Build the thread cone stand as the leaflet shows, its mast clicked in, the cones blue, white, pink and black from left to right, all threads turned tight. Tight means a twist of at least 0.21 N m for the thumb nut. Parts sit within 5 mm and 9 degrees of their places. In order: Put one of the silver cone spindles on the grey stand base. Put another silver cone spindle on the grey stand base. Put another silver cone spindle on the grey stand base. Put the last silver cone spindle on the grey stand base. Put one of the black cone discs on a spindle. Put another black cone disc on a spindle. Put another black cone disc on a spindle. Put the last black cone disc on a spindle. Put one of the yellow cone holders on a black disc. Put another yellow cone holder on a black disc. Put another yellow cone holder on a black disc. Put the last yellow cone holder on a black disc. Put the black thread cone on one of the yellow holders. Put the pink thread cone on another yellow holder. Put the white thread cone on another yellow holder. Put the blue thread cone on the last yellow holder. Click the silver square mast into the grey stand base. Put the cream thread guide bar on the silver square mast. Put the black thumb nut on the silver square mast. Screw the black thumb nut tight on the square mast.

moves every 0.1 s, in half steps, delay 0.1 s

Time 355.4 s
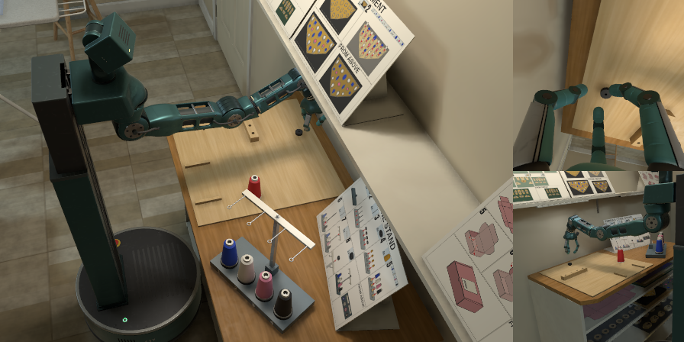C548 R567835618501599511400502493040t500471653i524514652m476514653e489795585

hold
hold
hold
hold
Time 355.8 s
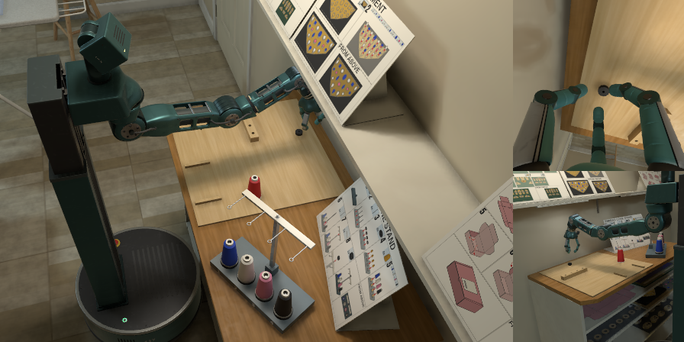C548 R565834618502599511400503493040t500471653i524514652m476514653e488795584

hold
hold
hold
R490508513496500501500
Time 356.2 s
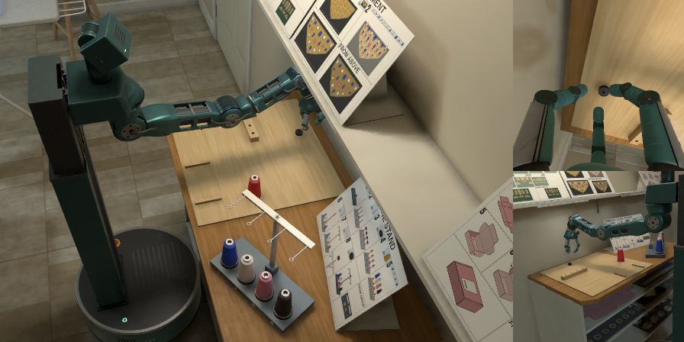C548 R565833618502599511400503493040t500471653i524514652m476514653e488795584

R478516526490498502500
R464526540484498502500
R461536543483498503500
R473544530489498503500
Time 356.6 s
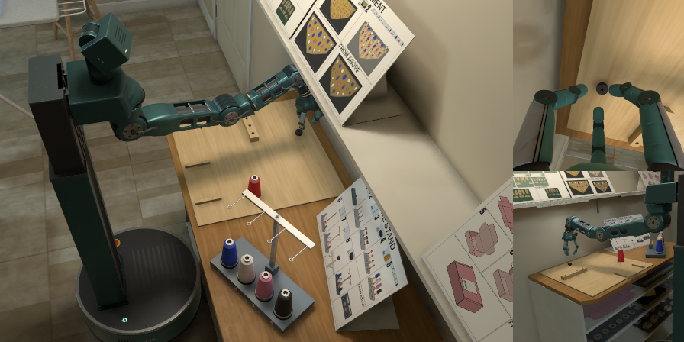C548 R560838624501600504400501492040t500471653i524514652m476514653e485796591

R490542513
R499526501
hold
R500500500
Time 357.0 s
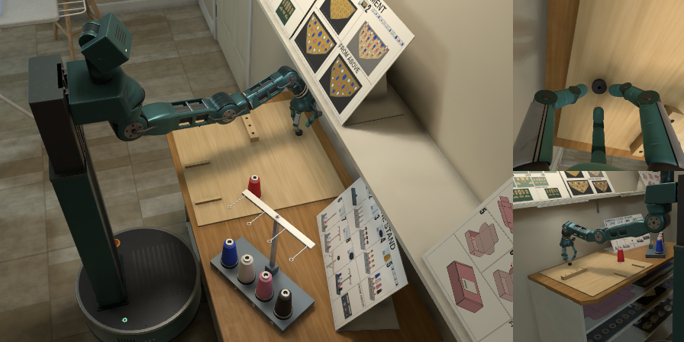C548 R558844626499600500400499492040t500471653i524514652m476514653e484797592

R500500500
R500504500
R500518497
R500536497
